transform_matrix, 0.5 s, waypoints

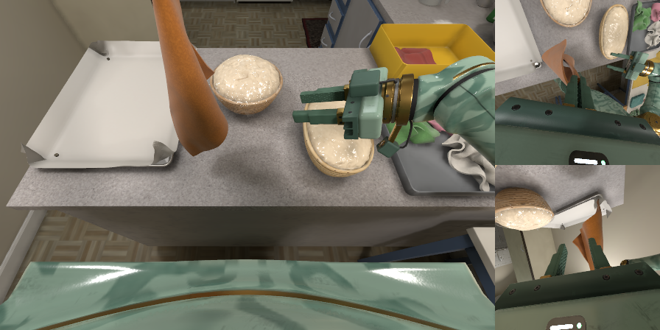R 397 -101 226, 35 84 -42, -93 38 -1, 40. L 447 105 410, 1 -31 -95, -38 -88 28, 3. Base. Head 0 60. Camera 119 0 499, 50 0 -87, 0 -100 0
right matrix: -0.156 -0.925 0.346 0.397 -0.393 0.380 0.838 -0.101 -0.906 -0.005 -0.422 0.226; gripper: 0.040
left matrix: 0.923 -0.384 0.005 0.447 -0.364 -0.879 -0.308 0.105 0.123 0.283 -0.951 0.410; gripper: 0.003
base: 0.000 0.000 0.000
head: 0.002 1.049

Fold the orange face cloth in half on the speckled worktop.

left gripper: 0.006
